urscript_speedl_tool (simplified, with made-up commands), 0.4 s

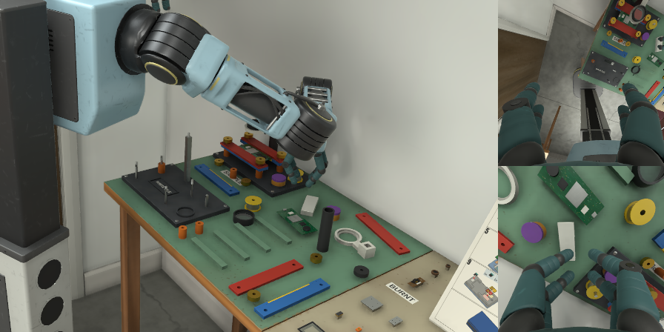R 189 689 1332, -1 100 0, -97 -1 26, 19, tips 19 -18 131, 19 18 131, -19 18 131, -19 -18 131. L -231 320 1449, 0 100 0, 86 0 -50, 112, tips 19 66 131, 19 -66 131, -19 -66 131, -19 66 131. Base. Camera 759, 4 45 89, 100 -8 0

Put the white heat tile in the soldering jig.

right: speedl(in_tool([0.005, -0.031, 0.054, 0.00, 0.00, 0.00]), a=5)
right: rq_move(208)
right: set_thumb([0.000, 0.000, 0.000])
right: set_index([0.000, 0.000, 0.000])
right: set_middle([0.000, 0.000, 0.000])
right: set_ring([0.000, 0.000, 0.000])
left: speedl(in_tool([0.000, 0.001, 0.000, 0.00, 0.00, 0.00]), a=5)
left: rq_move(0)
left: set_thumb([0.000, 0.000, 0.000])
left: set_index([0.000, 0.000, 0.000])
left: set_middle([0.000, 0.000, 0.000])
left: set_ring([0.000, 0.000, 0.000])
set_base([0.000, 0.000, 0.000])
